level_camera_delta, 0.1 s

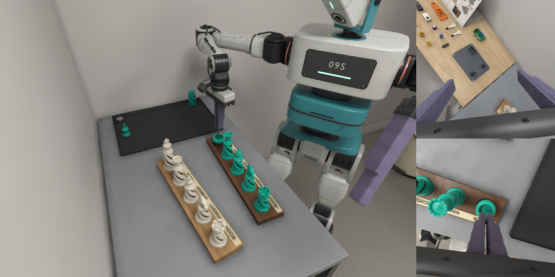R 36 588 836, 0 100 0, -54 0 84, 5. L 256 286 199, -42 82 -38, -91 -40 14, 128. Camera 1506, -1 62 79, 100 1 0

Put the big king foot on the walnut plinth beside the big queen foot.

R500515500500500500496 L500500500
